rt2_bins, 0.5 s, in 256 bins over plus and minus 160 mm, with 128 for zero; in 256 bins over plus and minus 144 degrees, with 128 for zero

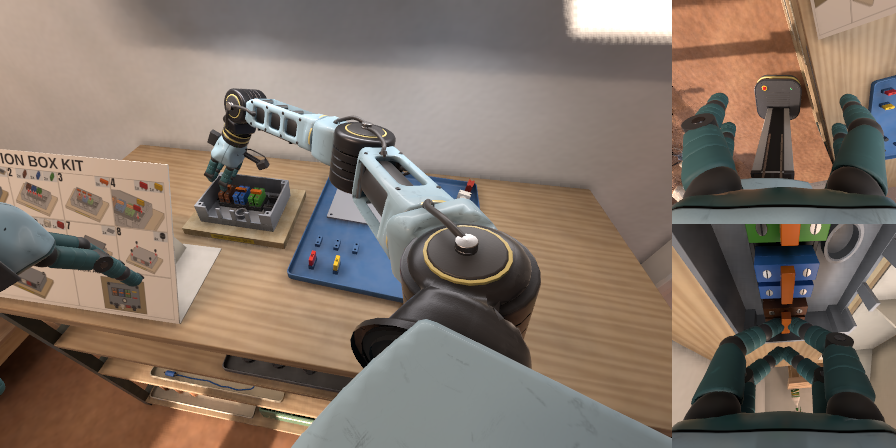R 658 -441 88, 43 24 -87, -36 93 8, 2, tips 18 -7 130, 19 11 132, -19 4 130, -19 -5 130. L 408 -53 266, 0 0 -100, 0 -100 0, 112, tips 19 66 131, 19 -66 131, -19 -66 131, -19 66 131. Base. Head -59 45. Camera 95 -71 543, 36 -61 -71, -86 -51 0

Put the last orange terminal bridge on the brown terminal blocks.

0 127 128 128 128 128 128 226 128 99 143 127 171 162 128 166 158 128 90 157 128 128 128 128 128 128 0 128 128 128 128 128 128 128 128 128 128 128 128 128 128 128 128 128
